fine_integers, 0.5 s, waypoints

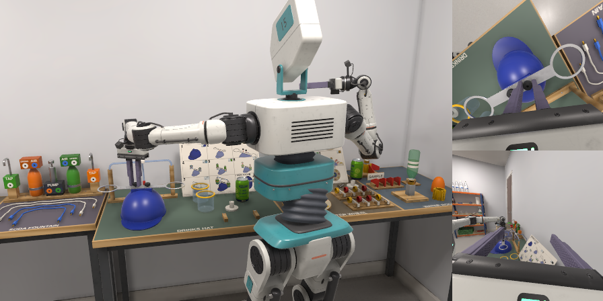R 349 -235 552, 58 81 -7, 81 -58 -7, 128. L 514 513 146, 0 0 -100, 61 79 0, 25. Base. Camera -1049 713 693, 89 -37 -26, -38 -92 -1
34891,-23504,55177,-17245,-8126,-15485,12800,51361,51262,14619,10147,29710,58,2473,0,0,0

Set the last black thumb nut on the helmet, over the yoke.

34966,-23442,55158,-17254,-8127,-15475,12800,51367,51271,14316,19045,24944,42,33,-15,1,-2
